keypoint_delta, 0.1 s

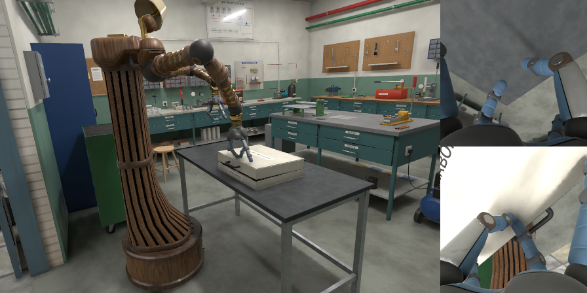R 88 450 1473, 4 100 2, -91 5 -42, 0, tips 0 -8 179, 133 0 168, 0 7 178, -132 0 168. L -43 310 2062, 0 100 -1, -88 0 -48, 44, tips 0 32 179, 144 0 160, 0 -32 179, -146 0 158. Base. Camera 590, -1 26 97, 100 5 0

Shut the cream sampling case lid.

R500507500501500501501500501t500507496i499500500m500493495r500500500 L501500500495500497503500502t500500500i503500497m500500500r501500501 B500500500
